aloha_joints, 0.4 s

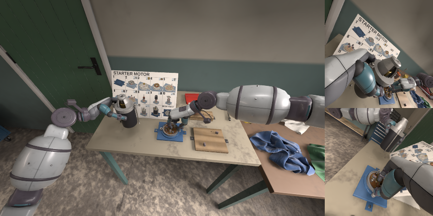R joints 107 44 -104 105 105 -36 -38, 643 -25 51, 1 10 -100, 9 99 10, 12, tips 21 35 153, 23 81 154, 9 54 93. L joints 25 34 10 117 85 -60 41, 628 234 180, 3 -95 -30, -100 -5 8, 77, tips 13 -11 153, 32 -106 155, 8 -110 155. Torso joints 465. Base. Camera 208 8 609, 72 7 -69, 9 -100 0
[0.433, 0.590, 0.169, 2.047, 1.489, -1.042, 0.707, 0.64, 0.013, -0.011, 0.153, 0.032, -0.106, 0.155, 0.008, -0.110, 0.155, 1.875, 0.777, -1.812, 1.836, 1.838, -0.620, -0.665, 0.10, 0.021, 0.035, 0.153, 0.023, 0.081, 0.154, 0.009, 0.054, 0.093, 0.465, 0.000, 0.000, 0.000]

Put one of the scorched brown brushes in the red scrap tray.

[0.433, 0.594, 0.171, 2.055, 1.487, -1.043, 0.716, 0.52, 0.025, -0.057, 0.144, 0.031, -0.082, 0.153, 0.008, -0.084, 0.150, 1.938, 0.729, -1.860, 1.835, 1.759, -0.683, -0.541, 0.06, 0.021, 0.040, 0.153, 0.023, 0.077, 0.154, 0.009, 0.054, 0.093, 0.466, 0.000, 0.000, 0.000]
